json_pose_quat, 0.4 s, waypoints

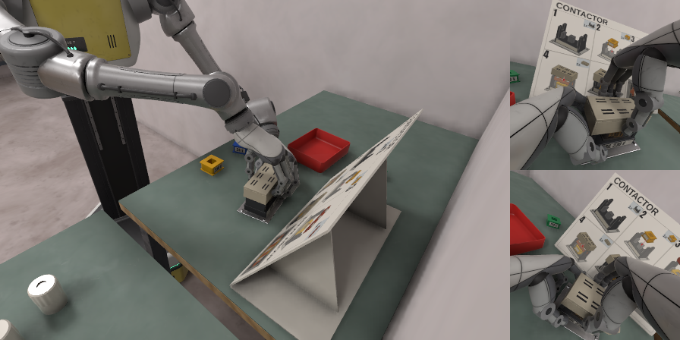R 701 237 68, 0 1 -100, 87 48 1, 55, tips 12 13 134, 25 85 135, 6 85 136, -12 85 132. L 688 258 22, 40 -65 -64, -87 -48 -6, 53, tips 13 -15 134, 26 -82 135, 6 -85 135, -11 -43 71. Camera 1140 -105 515, -66 46 -60, 55 84 4
{"right": {"position": [0.701, 0.237, 0.068], "rotation": [0.001, -0.508, -0.862, -0.005], "gripper": 0.055, "thumb": [0.012, 0.013, 0.134], "index": [0.025, 0.085, 0.135], "middle": [0.006, 0.085, 0.136], "ring": [-0.012, 0.085, 0.132]}, "left": {"position": [0.688, 0.258, 0.022], "rotation": [0.190, 0.773, -0.472, 0.377], "gripper": 0.053, "thumb": [0.013, -0.015, 0.134], "index": [0.026, -0.082, 0.135], "middle": [0.006, -0.085, 0.135], "ring": [-0.011, -0.043, 0.071]}}

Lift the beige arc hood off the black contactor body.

{"right": {"position": [0.701, 0.236, 0.069], "rotation": [0.000, -0.508, -0.861, 0.000], "gripper": 0.036, "thumb": [0.017, 0.060, 0.120], "index": [0.023, 0.059, 0.130], "middle": [0.006, 0.069, 0.132], "ring": [-0.011, 0.078, 0.131]}, "left": {"position": [0.688, 0.257, 0.019], "rotation": [0.186, 0.775, -0.474, 0.374], "gripper": 0.034, "thumb": [0.016, -0.051, 0.125], "index": [0.024, -0.064, 0.131], "middle": [0.006, -0.066, 0.130], "ring": [-0.011, -0.044, 0.066]}}
